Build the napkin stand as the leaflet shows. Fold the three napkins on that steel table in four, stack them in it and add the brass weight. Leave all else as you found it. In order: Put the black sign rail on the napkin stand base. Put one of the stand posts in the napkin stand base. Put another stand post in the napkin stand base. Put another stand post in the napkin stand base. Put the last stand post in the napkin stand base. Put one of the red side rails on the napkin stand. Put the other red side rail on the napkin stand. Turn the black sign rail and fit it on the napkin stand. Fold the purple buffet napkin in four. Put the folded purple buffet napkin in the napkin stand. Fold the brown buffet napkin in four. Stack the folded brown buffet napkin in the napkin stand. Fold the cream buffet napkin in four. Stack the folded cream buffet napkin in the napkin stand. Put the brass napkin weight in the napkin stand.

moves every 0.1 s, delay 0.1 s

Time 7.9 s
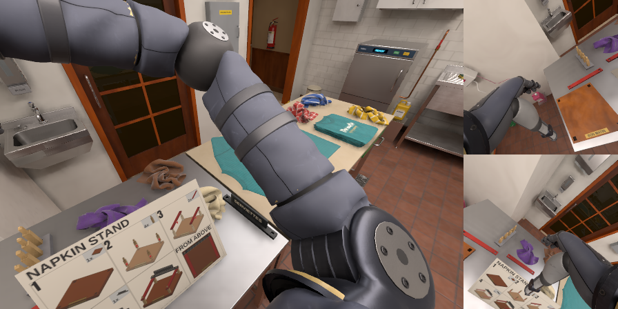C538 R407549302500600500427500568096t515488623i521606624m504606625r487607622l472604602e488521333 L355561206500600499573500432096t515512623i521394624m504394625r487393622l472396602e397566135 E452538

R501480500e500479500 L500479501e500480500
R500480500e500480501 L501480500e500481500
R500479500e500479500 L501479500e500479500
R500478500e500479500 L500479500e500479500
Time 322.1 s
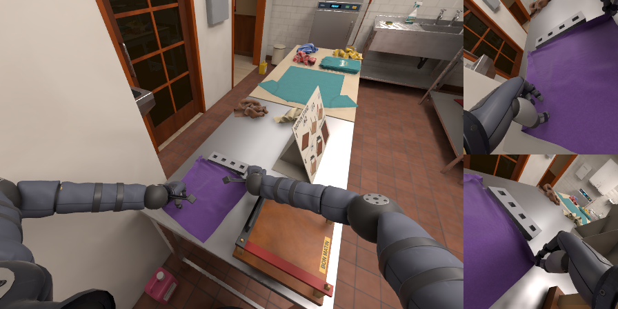C545 R520673376503599517514483598000t513543625i520551626m506545563r490543556l478542551e570594295 L449673353500600500491500400014t515474625i515433625m506456574r490459566l479461560e383584300 E514545

L500504499
L500504499
hold
L500501500
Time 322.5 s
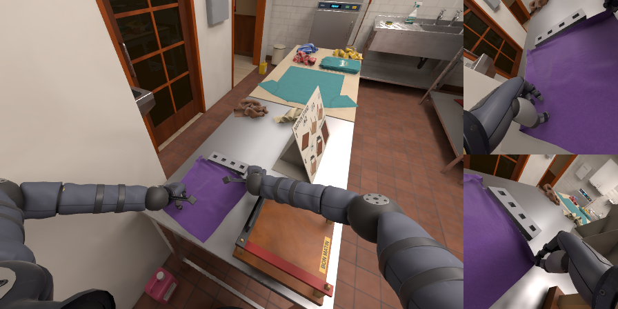C545 R520673376503599517514483598000t513543625i520551626m506545563r490543556l478542551e570594295 L448675353500600500491500400014t515474625i515433625m506456574r490459566l479461560e383585300 E514545

hold
hold
Lt500495500i499503500
Lt500494500i500504500
Lt500494500i500504500
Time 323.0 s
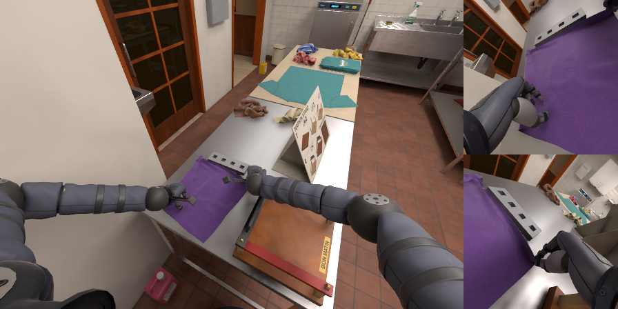C545 R520673376503599517514483598000t513543625i520551626m506545563r490543556l478542551e570594295 L448675353500600500491500400011t515472625i515434625m506456574r490459566l479461560e383585300 E514545

Lt500494500i500505500
Lt500495500i500505500
Lt500495500i500505500
Lt500494500i501505500
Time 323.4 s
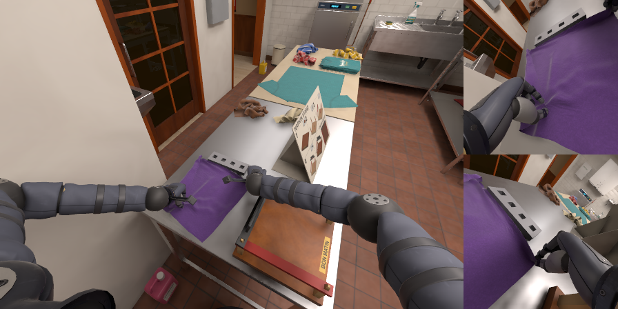C545 R520673376503599517514483598000t513543625i520551626m506545563r490543556l478542551e570594295 L448675353500600500491500400002t515465625i515440626m506456574r490459566l479461560e383585300 E514545

Lt500494500i501505500
Lt500494500i501506500
Lt500493500i500506500
Lt500493499i500506499
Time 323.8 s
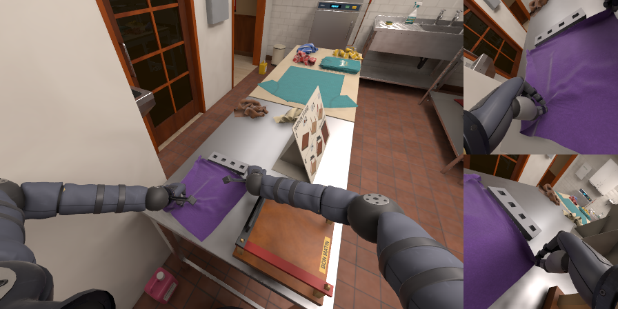C545 R520673376503599517514483598000t513543625i520551626m506545563r490543556l478542551e570594295 L448675353500600500491500400000t515460625i516445626m506456574r490459566l479461560e383585300 E514545

Li501508498
Lt501492497i502509497
Lt501487496i502512496m500500498r500500498l500499498
Lt501484495i502515495m500500497r500500497l501500497
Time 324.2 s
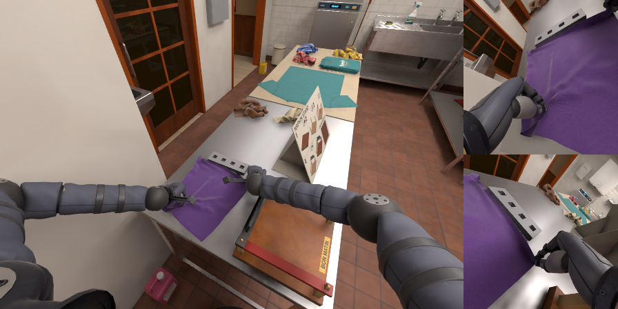C545 R520673376503599517514483598000t513543625i520551626m506545563r490543556l478542551e570594295 L448675353500600500491500400000t515460626i516446626m506456574r490459566l479461560e383585300 E514545

Lm500500497r500500497l501500497
Lm500500497r500500497l501500497
Lm500500497r500500497
Lm500500497r500500497l500500498
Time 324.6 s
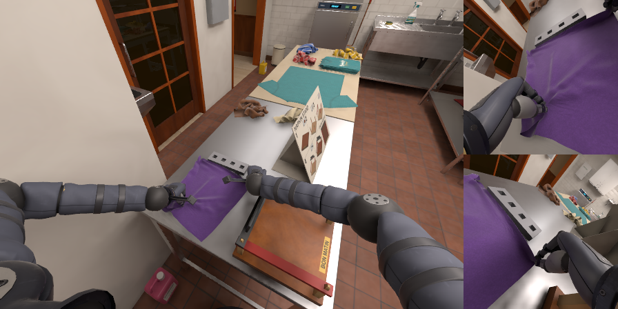C545 R520673376503599517514483598000t513543625i520551626m506545563r490543556l478542551e570594295 L448675353500600500491500400000t515459626i516446626m506456570r490460562l479461556e383585300 E514545

Lm500500497r500500497l500500498
Lm500500497l500500498
Lm500500497r500499497l500499498
Lm500500497l500499498
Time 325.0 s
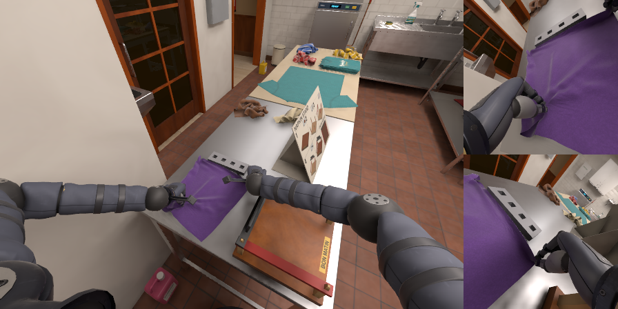C545 R520673376503599517514483598000t513543625i520551626m506545563r490543556l478542551e570594295 L448675353500600500491500400000t515459626i516446626m506456566r490460559l479461553e383585300 E514545

Lm500500497
Lm500499498r499499498l500499499
hold
Lr499499499l500499499
Lr500499499
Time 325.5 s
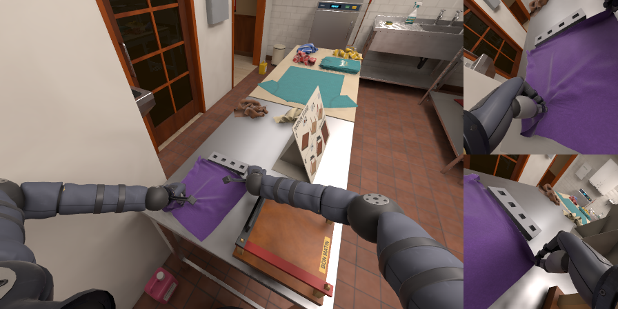C545 R520673376503599517514483598000t513543625i520551626m506545563r490543556l478542551e570594295 L448675353500600500491500400000t515459626i516446626m506455563r490458556l478459551e383585300 E514545

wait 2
L500499500r500499500
L499496500
L498492501
L498490501t501484495i503515495
L499489501
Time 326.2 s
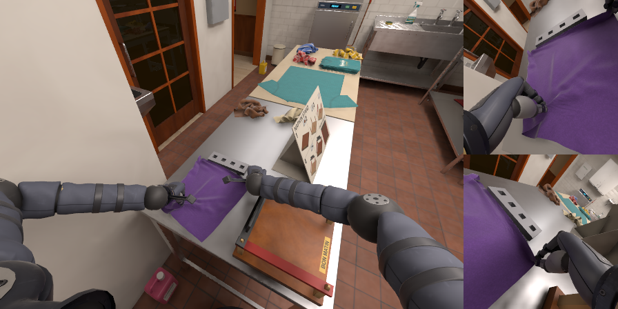C545 R520673376503599517514483598000t513543625i520551626m506545563r490543556l478542551e570594295 L448673353500600500491500400000t515459626i516446626m506455563r490457556l478459551e382584299 E514545

L499488501
L498488501
L498489501
L498492500
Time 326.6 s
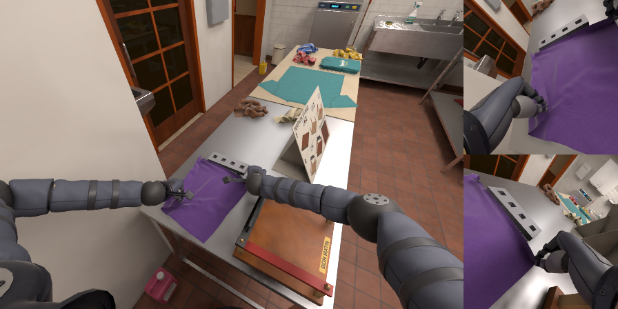C545 R520673376503599517514483598000t513543625i520551626m506545563r490543556l478542551e570594295 L447668354500600500491500400000t516459626i518446626m506455563r490457556l478459551e381581298 E514545

L499494500
hold
hold
L500500500
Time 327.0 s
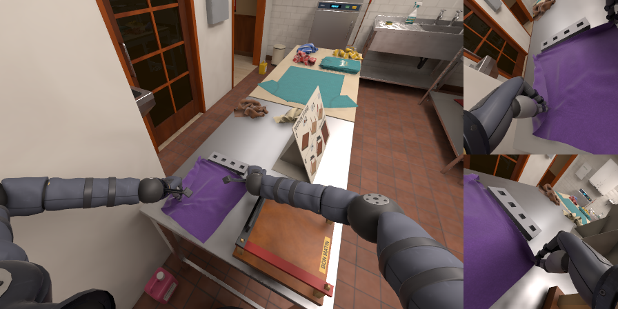C545 R520673376503599517514483598000t513543625i520551626m506545563r490543556l478542551e570594295 L447666354500600500491500400000t516459626i518446626m506455563r490457556l478459551e380580298 E514545

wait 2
L497498501500502500500
L493495503500503500500
L489493504500505500500
L486492505500506500500
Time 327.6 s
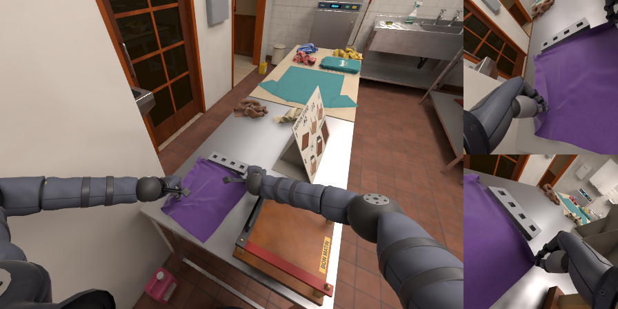C545 R520673376503599517514483598000t513543625i520551626m506545563r490543556l478542551e570594295 L445665354500600500488500401000t516459626i518446626m506455563r490457556l478459551e379579297 E514545

L484492506500507500500
L484493506501507500500
L484495506500507500500
L483497507500507500500
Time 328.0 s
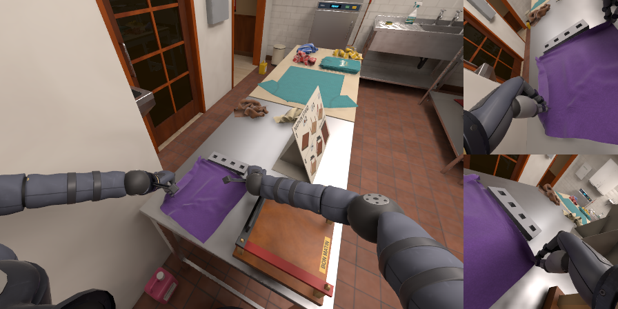C545 R520673376503599517514483598000t513543625i520551626m506545563r490543556l478542551e570594295 L439662357500600500479500402000t516459626i518446626m506455563r490457556l478459551e375574293 E514545

L483499508500506500500
L482501507500506500500
L483503507500506500500
L483503507500506500500
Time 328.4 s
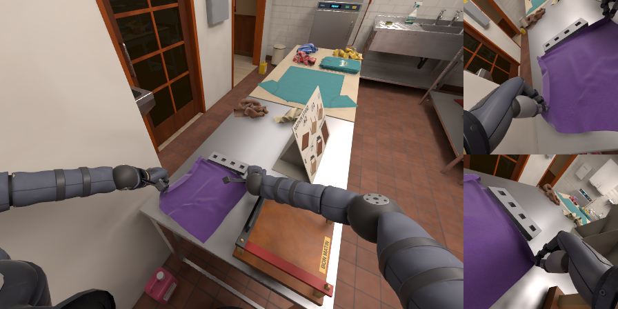C545 R520673376503599517514483598000t513543625i520551626m506545563r490543556l478542551e570594295 L431661360500600500469500405000t516459626i518446626m506455563r490457556l478459551e373572290 E514545

L484504506500506500500
L485507506500506500500
L486508507501505500500
L486510506500505500500
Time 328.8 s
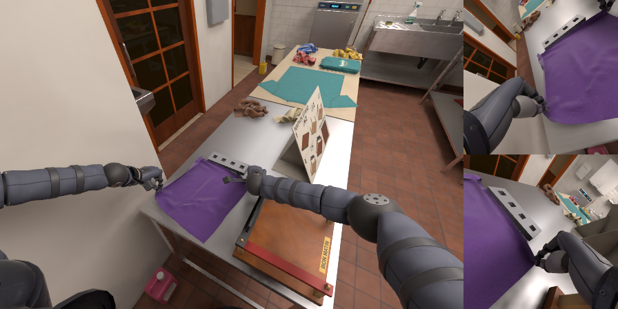C545 R520673376503599517514483598000t513543625i520551626m506545563r490543556l478542551e570594295 L424664363500600500461500408000t516459626i518447626m506455563r490457556l478459551e373570290 E514545

L487512505500505500500
L488512505500504500500e505499509
L488512505500504500500
L488512506500504500500
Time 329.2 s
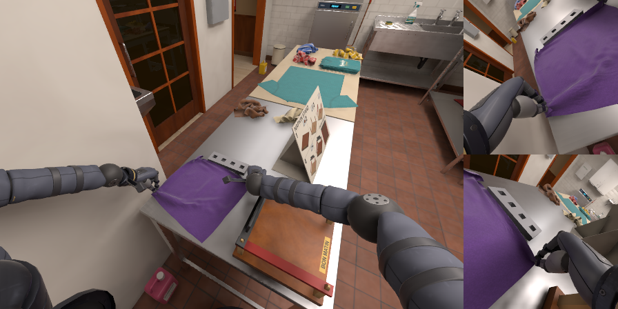C545 R520673376503599517514483598000t513543625i520551626m506545563r490543556l478542551e570594295 L419669366500600500454500411000t516459626i518447626m506455563r490457556l478459551e374570292 E514545

L489511504500504501500
L493507503
L496503502501501500500
hold
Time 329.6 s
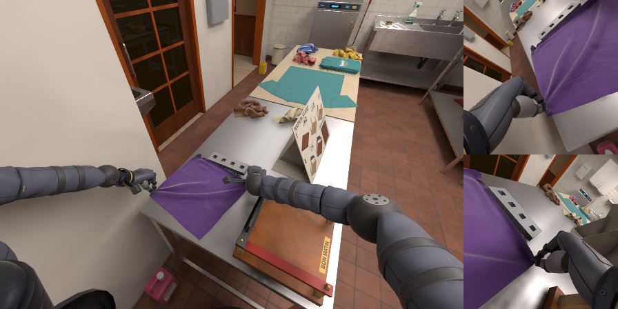C545 R520674376503599517514483598000t513543625i520551626m506545563r490543556l478542551e570594295 L414673367500600500450499413000t516459626i518447626m506455563r490457556l478459551e376571295 E514545

L500500499
hold
hold
hold
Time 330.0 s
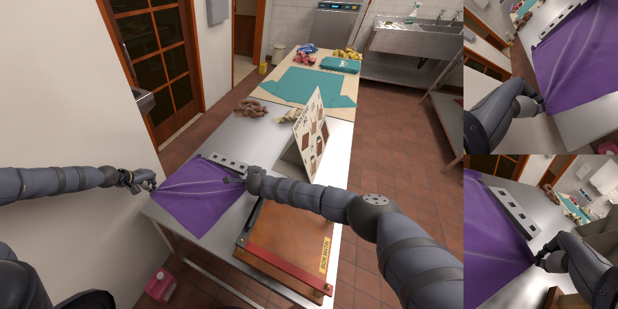C545 R520673376503599517514483598000t513543625i520551626m506545563r490543556l478542551e570594295 L414673368500600500450500414000t516459626i518447626m506455563r490457556l478459551e376572295 E514545

Lt500487496i501512496l500500501
Lt499498498i498501498m500501505r500500503l501501503
Lt499511499i497489500m500501508r500502505l501502507
Lt499515498i497484499m500500508r500503508l500501504
Lt500515499i498483499m500500506r500502506l500501502
Lt500508499i499491499m500501504r500501505l500500502
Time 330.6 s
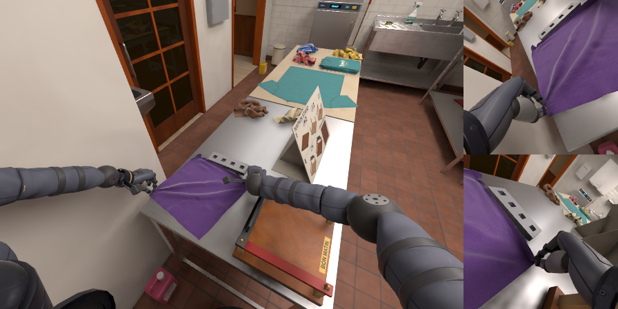C545 R520673376503599517514483598000t513543625i520551626m506545563r490543556l478542551e570594295 L414673368500600500450500414004t515467625i516440626m506456570r490459561l479460556e376572295 E514545

Li500498500m500500502r500500502
Lm500500501
Ll500500502
hold
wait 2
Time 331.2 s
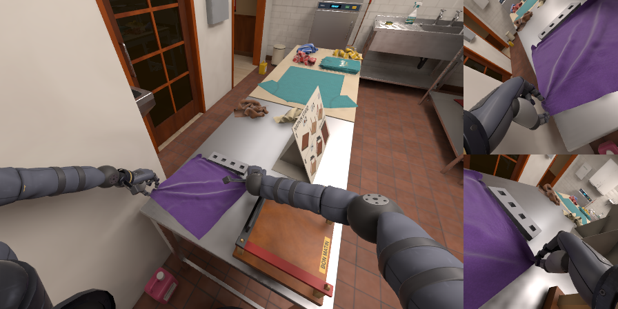C545 R520673376503599517514483598000t513543625i520551626m506545563r490543556l478542551e570594295 L414673368500600500450500414016t515475624i515431625m506456574r490460566l478460560e376572295 E514545

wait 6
L501492502
L503483505
L506476511
L512474517501501499500
